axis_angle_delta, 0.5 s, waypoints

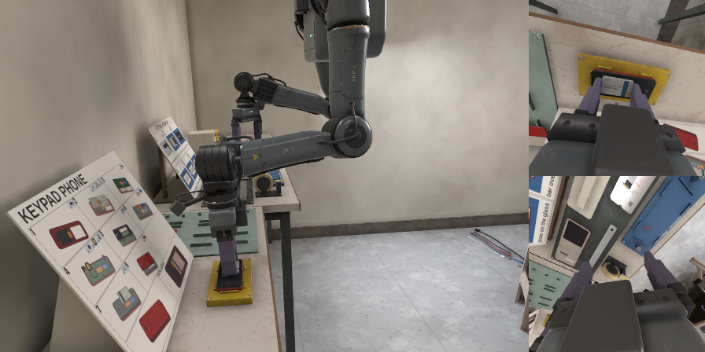R 284 -241 975, 0 0 -100, -71 -71 0, 94. L 327 475 841, -5 2 -100, -1 100 2, 52. Base. Camera 265 1272 1213, -2 -97 -24, -100 3 -5

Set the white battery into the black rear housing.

right position: 0.0 -0.1 0.0
left position: 0.1 -0.1 -0.2; rotation: -0.48 -0.87 -0.09 3.0; gripper: 5.0
base: 0.0 0.0 0.0
